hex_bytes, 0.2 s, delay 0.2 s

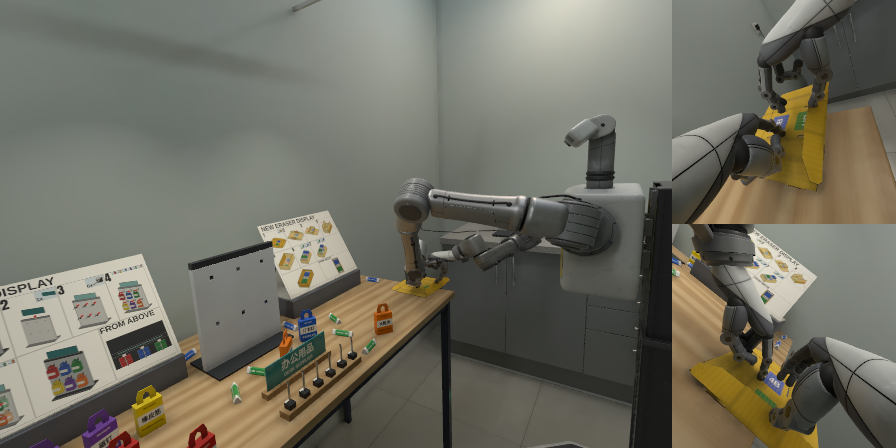R 370 511 1445, -31 93 19, -79 -36 49, 40, tips 14 23 134, 26 79 135, 7 79 135, -11 43 71. L 293 545 1375, 0 100 2, -5 2 -100, 0, tips 27 -86 102, 32 -119 131, 5 -43 70, -11 -40 63. Base. Camera 553, -1 17 99, 100 7 0

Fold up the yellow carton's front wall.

7908BA7A09A27F77D2A868007F38018008008008008008008008008008058017FC800800800FFF800800800800800800800800800800800800800800800
